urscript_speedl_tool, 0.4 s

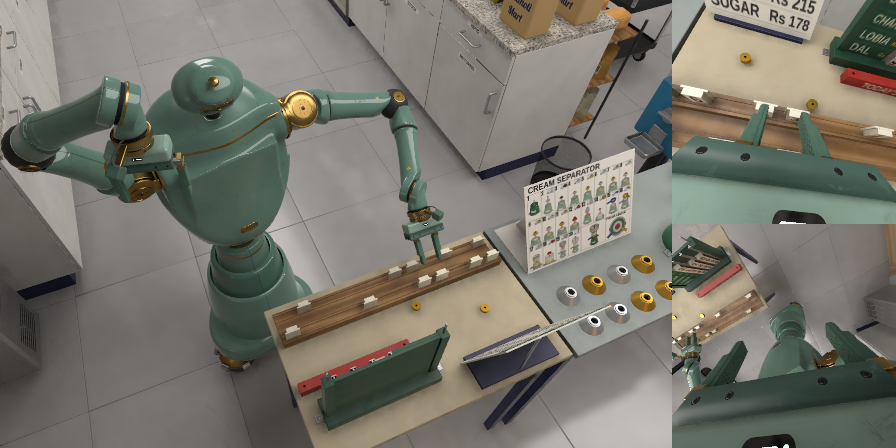R -353 731 641, 2 100 -5, -99 2 -13, 110. L 281 1244 826, 28 70 -66, -92 0 -39, 43. Base. Camera 1364, 0 79 61, 100 0 0

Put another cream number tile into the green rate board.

speedl(in_tool([0.000, 0.000, 0.000, 0.00, 0.00, 0.00]), a=5) # right
rq_move(0) # right
speedl(in_tool([-0.135, -0.192, -0.052, 0.00, 0.01, 0.00]), a=5) # left
rq_move(156) # left
set_base([0.000, 0.000, 0.000])
